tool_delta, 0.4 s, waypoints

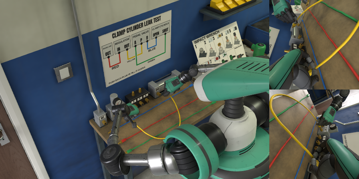R 134 1050 1260, -24 88 42, -88 -1 -48, 0, tips 18 38 107, 19 54 109, 7 46 62, -10 43 55, -22 42 50. L -92 1106 1128, -26 92 30, -75 0 -66, 0, tips 18 -39 107, 19 -53 109, 7 -45 63, -10 -43 56, -22 -42 51. Base. Camera 1139, -4 62 78, 100 6 0

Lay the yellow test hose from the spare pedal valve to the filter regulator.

R500500500500500500501t501513492i503487492m500500500r500500500l500500500 L492501502500500500501t504474480i506524479m500500500r500500500l500500500 B500500500
